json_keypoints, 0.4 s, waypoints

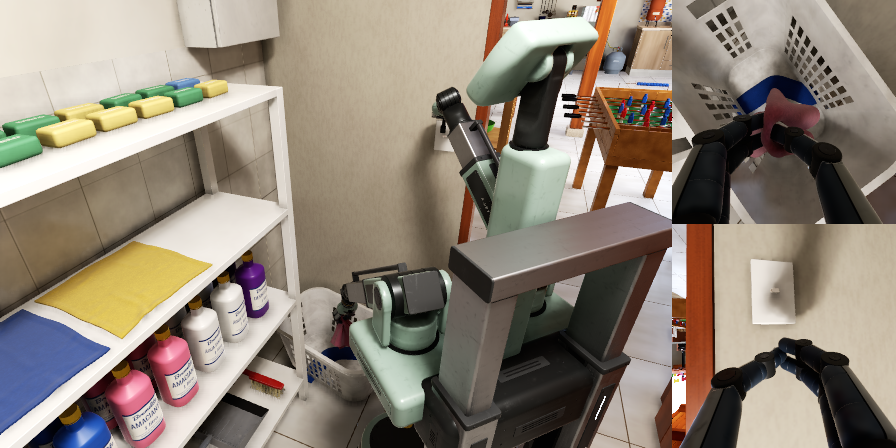R 631 -279 1258, 77 -50 -40, 55 84 0, 0, tips 0 -6 144, 12 2 146, -12 2 146. L 689 93 374, 38 -4 -93, -12 -99 0, 0, tips 0 -8 141, 12 -23 146, -12 -23 145. Camera -612 601 1643, 82 -30 -49, -36 -93 -3
{"right": {"points": [539.0, -218.7, 1305.9, 625.7, -287.4, 1258.2, 636.6, -270.7, 1258.1], "thumb": [0.0, -5.9, 144.1], "index": [11.5, 2.3, 145.9], "middle": [-11.5, 2.3, 145.9]}, "left": {"points": [644.1, 98.4, 485.2, 688.1, 83.2, 374.2, 690.4, 103.0, 374.2], "thumb": [0.0, -8.0, 140.6], "index": [11.5, -22.8, 145.6], "middle": [-11.5, -22.6, 145.4]}}

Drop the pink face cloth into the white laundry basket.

{"right": {"points": [539.0, -219.0, 1264.1, 625.6, -287.7, 1216.4, 636.6, -271.0, 1216.4], "thumb": [0.0, -5.2, 143.7], "index": [11.5, 2.4, 146.1], "middle": [-11.5, 2.4, 146.1]}, "left": {"points": [644.1, 98.4, 444.4, 688.0, 83.1, 333.3, 690.4, 103.0, 333.3], "thumb": [0.0, -25.6, 127.2], "index": [11.5, -3.4, 138.4], "middle": [-11.5, -3.1, 138.3]}}
